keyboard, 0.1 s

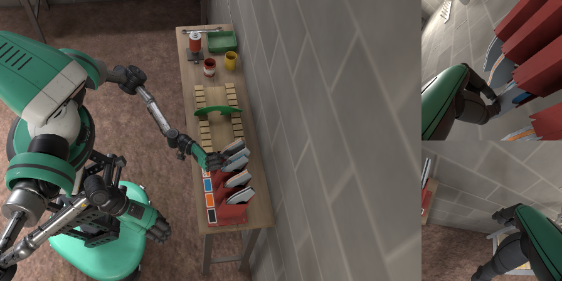R -135 1135 415, 0 100 0, 97 0 -26, 96, tips 15 -12 123, 21 106 124, 4 106 125, -13 107 122, -28 104 102. L 113 1367 749, 100 0 9, -9 10 99, 0, tips 15 -37 124, 16 -53 126, 7 -45 62, -10 -43 56, -22 -42 51. Base. Camera 2384, 3 85 52, 100 -4 0

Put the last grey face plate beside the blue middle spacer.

L> thumb 0 2 0 index -1 -1 0
